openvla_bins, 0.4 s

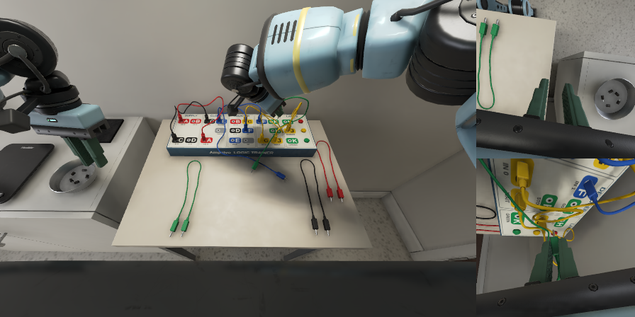R 122 -147 516, 57 18 80, -50 -70 51, 11. L -320 4 371, -3 79 61, -99 -9 7, 22. Base. Head 0 54. Camera 1263, 0 -59 -81

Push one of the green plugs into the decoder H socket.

116 151 142 128 128 128 0 128 128 128 128 128 128 50 128 128 128 128 128
